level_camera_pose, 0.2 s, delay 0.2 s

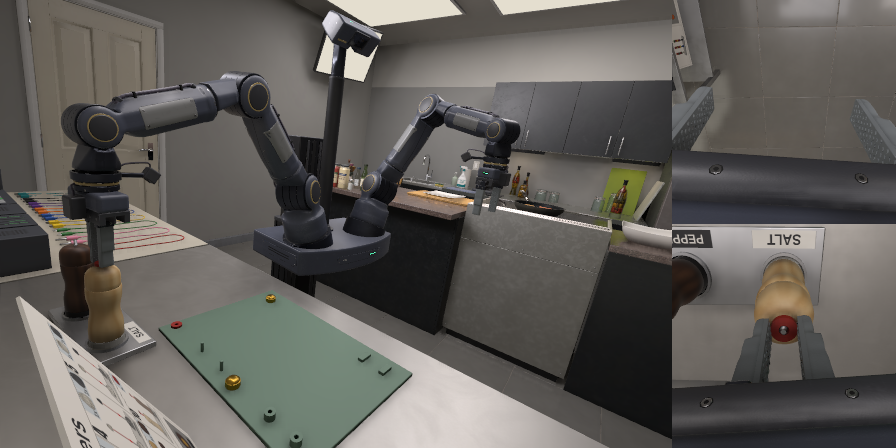R -388 246 551, 0 100 0, 84 0 -54, 20. L 462 152 964, 0 100 0, 71 0 71, 110. Base. Camera 1291, 3 25 97, 99 -11 0
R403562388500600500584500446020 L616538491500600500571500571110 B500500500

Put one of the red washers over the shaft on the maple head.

R403563388500600500584500446011 L615538491500600500571500571110
